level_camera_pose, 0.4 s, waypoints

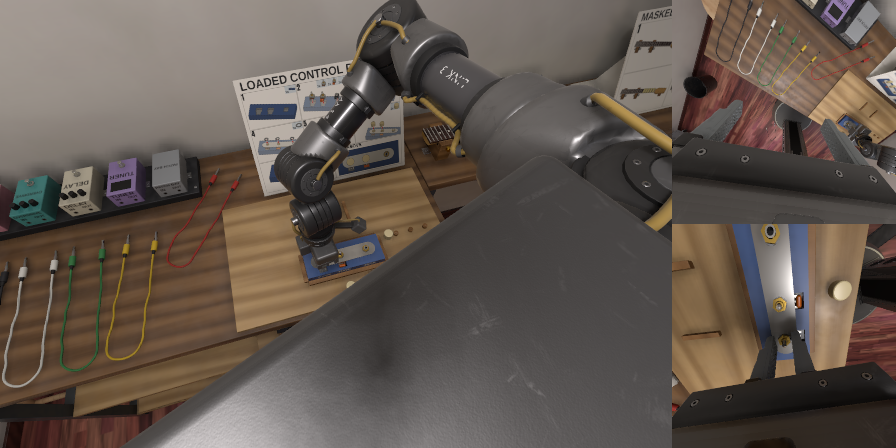R -36 692 305, 0 100 0, 38 0 -93, 21. L -519 248 210, 0 100 0, 81 0 58, 110. Head -36 60. Camera 747, 0 87 50, 100 0 0
R491673326500600500538500407021 L370562302500600500581500558110 E500500

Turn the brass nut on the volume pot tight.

R491673326500600500538500407012
